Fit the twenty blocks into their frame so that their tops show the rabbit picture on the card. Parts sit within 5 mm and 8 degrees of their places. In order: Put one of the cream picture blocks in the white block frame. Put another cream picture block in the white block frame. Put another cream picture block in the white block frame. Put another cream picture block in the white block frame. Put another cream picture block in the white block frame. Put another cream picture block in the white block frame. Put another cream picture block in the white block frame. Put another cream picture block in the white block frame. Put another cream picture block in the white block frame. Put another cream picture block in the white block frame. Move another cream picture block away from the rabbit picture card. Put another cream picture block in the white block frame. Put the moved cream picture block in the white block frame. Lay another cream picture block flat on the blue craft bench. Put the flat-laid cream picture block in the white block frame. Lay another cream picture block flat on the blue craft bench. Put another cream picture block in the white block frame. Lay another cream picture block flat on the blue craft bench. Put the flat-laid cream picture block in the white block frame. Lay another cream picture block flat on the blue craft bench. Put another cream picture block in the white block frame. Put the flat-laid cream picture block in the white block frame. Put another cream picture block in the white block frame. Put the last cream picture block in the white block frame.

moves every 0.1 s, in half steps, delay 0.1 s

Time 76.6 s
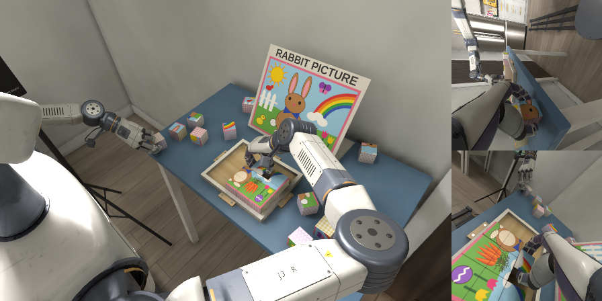C547 R508671388501600500428500569041t515518624i524574626m506574625r490543556l478541551e541609294 L416677429556572542440500580045t515484624i524423625m506425625r490460566l479461560e311610394

Rt500496500i500505500m500505500 Lt500501500i500505500m500499500
R500500500t500494500i500507500m500507500r500499502l500499502 Lt500497500i500501500m500502500
Rt500497500i500505500m500505500r500498506l501498505 Lt500488498i499503499m500505498r500499498l500500498
Rr500500505l500499504 Lt501480496i499506498m500509497r500500497l500500497
Rr500499503 Lt501480496i499508498m500510497
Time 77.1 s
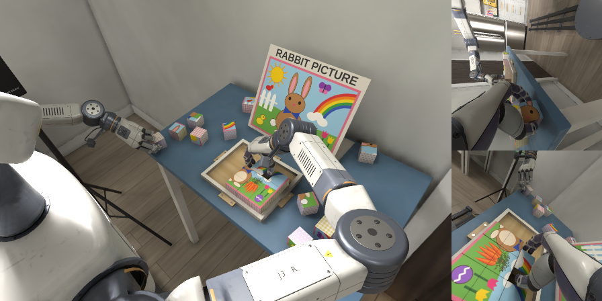C547 R508671388501600500428500569054t515512624i524581626m506581625r490541560l478540554e541609294 L416677429556572542440500580041t515482624i524426625m506426625r490460565l479461559e311610394

Rr500500502l500500502 Lt501480496i499510498m500511497r500500497l501500497
R500500500499500498500r500500502 Li499510499r500500497
R499498503490500490500r500500502 Ll501499498
R496494505477500478500r500500502l500500502 L500498500r500500497l500500498
R490490507470500469500r500500502 L500494500
